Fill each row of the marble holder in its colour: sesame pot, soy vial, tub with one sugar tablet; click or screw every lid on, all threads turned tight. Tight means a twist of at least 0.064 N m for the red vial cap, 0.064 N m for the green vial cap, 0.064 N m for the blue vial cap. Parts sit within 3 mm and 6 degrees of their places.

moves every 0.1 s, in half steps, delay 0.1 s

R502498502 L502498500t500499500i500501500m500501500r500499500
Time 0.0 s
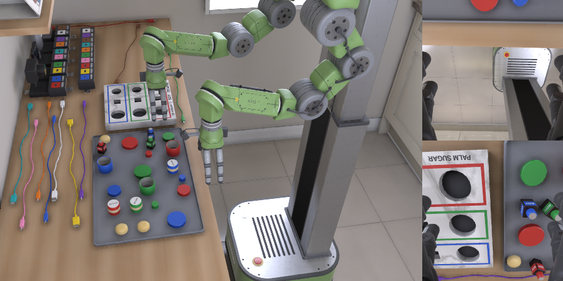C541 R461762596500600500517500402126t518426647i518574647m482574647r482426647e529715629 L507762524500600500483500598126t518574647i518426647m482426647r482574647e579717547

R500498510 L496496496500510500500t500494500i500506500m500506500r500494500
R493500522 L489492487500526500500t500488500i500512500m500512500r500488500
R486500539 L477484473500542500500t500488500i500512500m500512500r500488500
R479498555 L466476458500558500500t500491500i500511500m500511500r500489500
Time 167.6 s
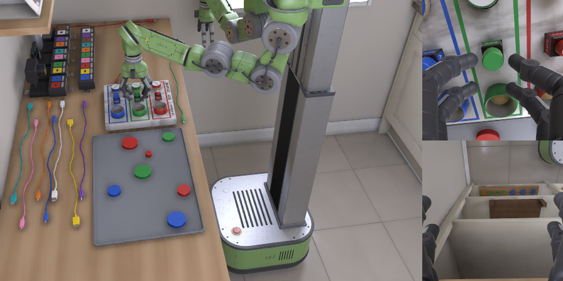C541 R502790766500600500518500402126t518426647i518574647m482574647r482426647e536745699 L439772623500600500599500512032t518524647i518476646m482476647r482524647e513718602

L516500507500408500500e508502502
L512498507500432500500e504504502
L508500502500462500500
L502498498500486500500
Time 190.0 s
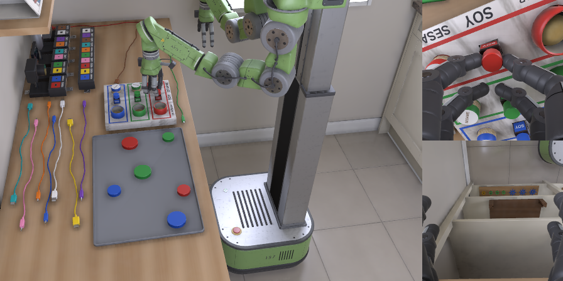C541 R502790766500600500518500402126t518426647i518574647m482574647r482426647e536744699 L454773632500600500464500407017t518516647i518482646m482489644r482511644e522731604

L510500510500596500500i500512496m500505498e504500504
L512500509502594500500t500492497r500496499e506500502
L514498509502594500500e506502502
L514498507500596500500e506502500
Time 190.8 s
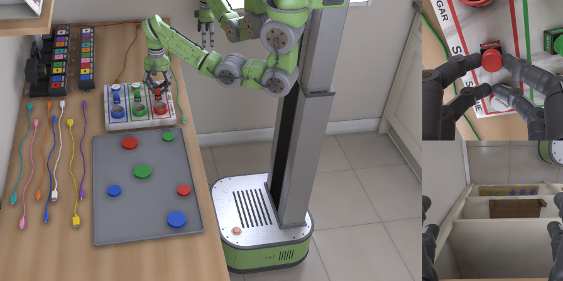C541 R502790766500600500518500402126t518426647i518574647m482574647r482426647e536744699 L458773636500600500403500523017t519515647i518482646m482492644r482507644e526731605

L514498493502592500500t500495499i500508498m500498501r500503501e510506494
L512498493500572500500t500496498i500507498m500497501r500503501e508508496
L508500496500548500500i500506498m500497501r500504501e504506498
L504500498500526500500t499496499m500497501r500503501
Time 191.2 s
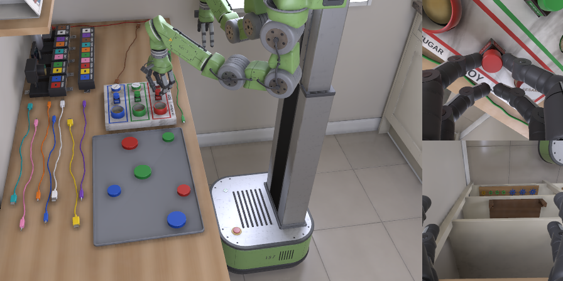C541 R502790766500600500518500402126t518426647i518574647m482574647r482426647e536744699 L461773635500600500426500567017t519516647i518482647m482490644r482510644e528732604

L504498498
L502498498t499494498i501511497m500503499r500497499
Lt500493497i501511496m500504498r500495498
Lt500495498i500508498m500503499r500497499
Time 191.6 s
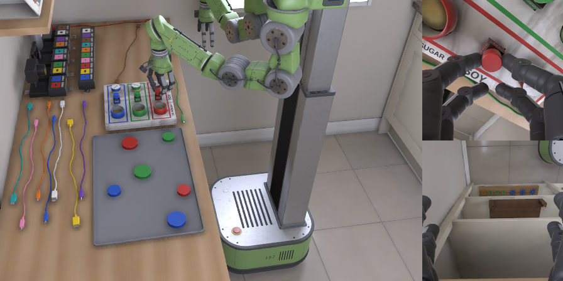C541 R502790766500600500518500402126t518426647i518574647m482574647r482426647e536744699 L461773635500600500431500572017t518515647i518482647m482490644r482510644e528733604

Lt500499500i500502500m500499501r500501501
L502498498t500501500i500499500m500496501r500504501
Lt500502500i500499500m500496501r500505501
Lt500502500i500498500m500495501r500505501
Lt500503500i500498499m500496500r500504500
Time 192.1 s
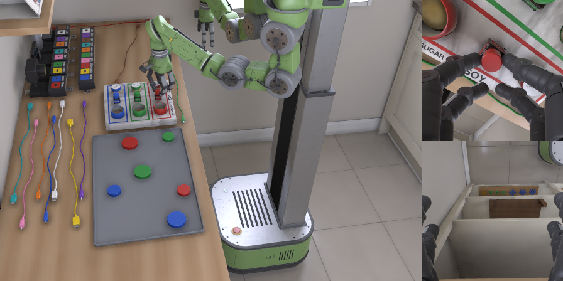C541 R502790766500600500518500402126t518426647i518574647m482574647r482426647e536744699 L461773635500600500431500572021t519517647i518480647m482487645r482513645e528732604

Lt500506500i500494500m500493501r500507501
Lt500511500i500489500m500487501r500513501
Lt500514500i500485500m500483501r500518501
Li500490500m500486501r500515501
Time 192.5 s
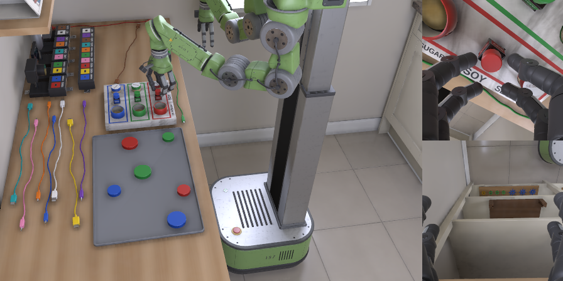C541 R502790766500600500518500402126t518426647i518574647m482574647r482426647e536744699 L461773635500600500431500572036t519525647i518473647m482479646r482521646e528732604

Li500495500
Lm500496500
L502496498500498500500m500498500
L502488498500484500500
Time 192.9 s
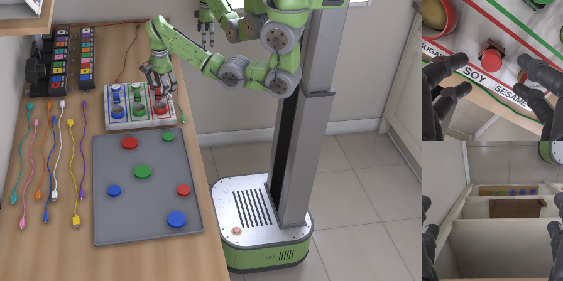C541 R502790766500600500518500402126t518426647i518574647m482574647r482426647e536744699 L461773635500600500431500572051t519533647i518466647m482467646r482533646e528732604

L502478494500468500500m500499500
L497474474500452500500
L492476450500438500500
L485482425500434500500
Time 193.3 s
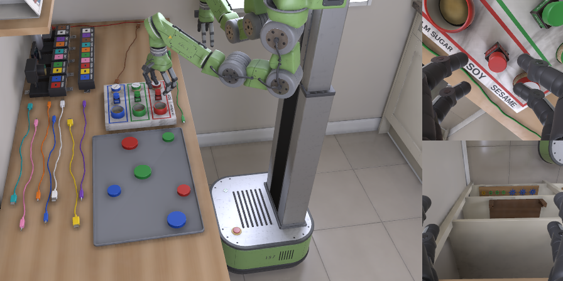C541 R502790766500600500518500402126t518426647i518574647m482574647r482426647e536744699 L460768629500600500410500544051t519534647i518466647m482467646r482533646e528728602

L480488407500434500500
L479492399500432500500
Re500498500 L481496397498432500500e491504470
L481500397498434500500
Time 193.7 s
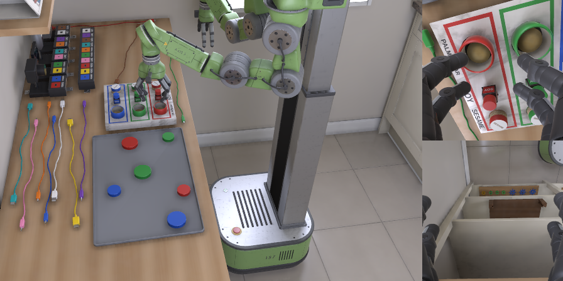C541 R502790766500600500518500402126t518426647i518574647m482574647r482426647e536744699 L455766609500600501400500495051t519534647i518466647m482467646r482533646e527726595

L479500397498434500500
L479496399498434502500
L481498399498434502500
L481498399498432500500
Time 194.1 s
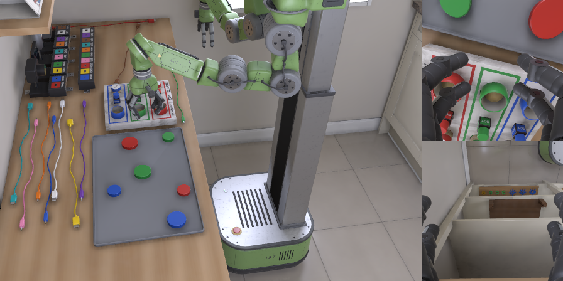C541 R502790766500600500518500402126t518426647i518574647m482574647r482426647e536744699 L449766587500600500415500448051t519534647i518466647m482466646r482533646e524724588

L481500399500432500500
L481500399500434502500
L481498397498434502500
L481498399498434500500
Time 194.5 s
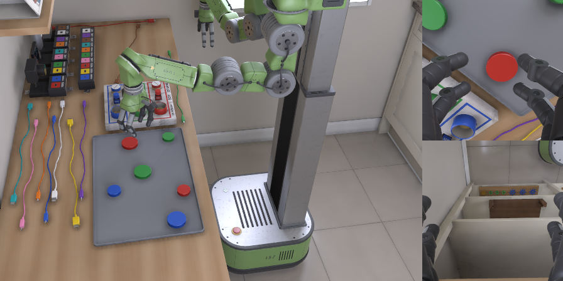C541 R502790766500600500518500402126t518426647i518574647m482574647r482426647e536744699 L444766565500600500451500413051t519534647i518466647m482466646r482533646e518721580

L481498399498432500500
L481498399498432502500
L479500399498434502500
L479500401498434502500
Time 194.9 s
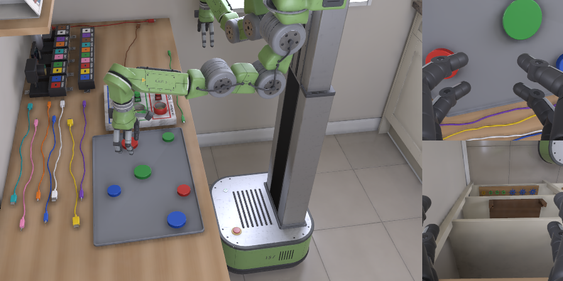C541 R502790766500600500518500402126t518426647i518574647m482574647r482426647e536744699 L440766543501600500500500400051t519534647i518466647m482466646r482533646e511716570

L479502401498434502500
L481510403498434502500
L482520407498434500500
L485530425498432500500
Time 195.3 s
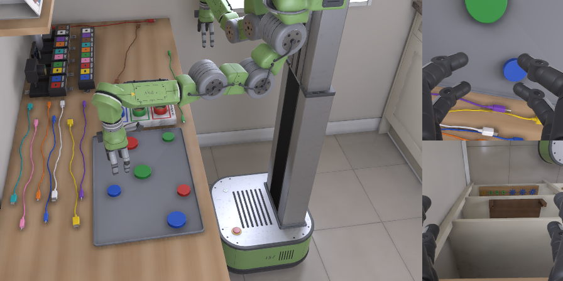C541 R502790766500600500518500402126t518426647i518574647m482574647r482426647e536744699 L435768524501600500542500409051t519534647i518466647m482466646r482533646e505711561

L488536449498434502500
L493536474498446502500
L498528492498460502500
L500514502498478502500
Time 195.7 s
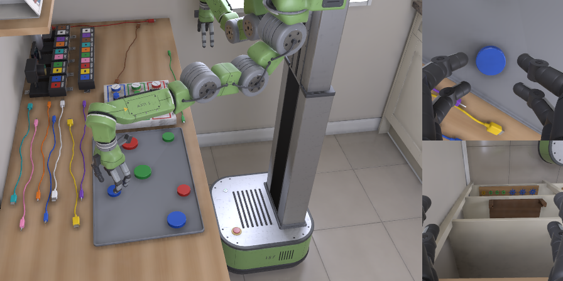C541 R502790766500600500518500402126t518426647i518574647m482574647r482426647e537744699 L433776514501600500579499439051t519534647i518466647m482466646r482533646e499708553

hold
L502498502
hold
L502500500t500497500i500503500m500503500r500497500
L502512502t500494500i500505500m500505500r500495500
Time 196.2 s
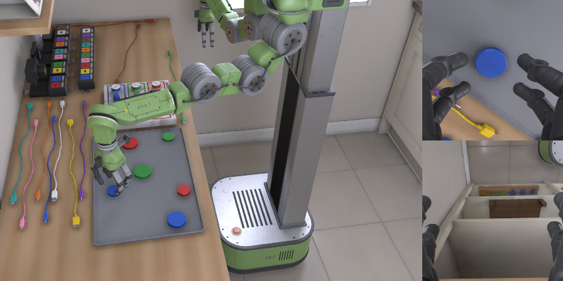C541 R502790766500600500518500402126t518426647i518574647m482574647r482426647e536744699 L433777514500600500581500441051t519534647i518466647m482466646r482533646e500709553

L500524502i500505500
L500532502t500494500i500506500m500505500r500495500
L502530502t500494500i500506500m500505500r500495500
L504520502t500494500i500506500m500505500r500495500
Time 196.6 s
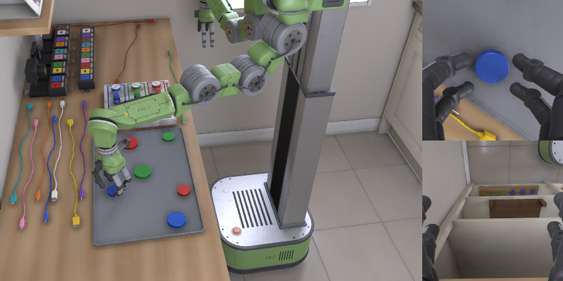C541 R502790766500600500518500402126t518426647i518574647m482574647r482426647e536744699 L433781515500600500581500441041t519528647i518471647m482471646r482529647e499711553

L504510500t500494500i500506500m500505500r500495500
Lt500494500i500506500m500505500r500495500
Lt500494500i500506500m500505500r500495500
Lt500494500i500506500m500505500r500495500
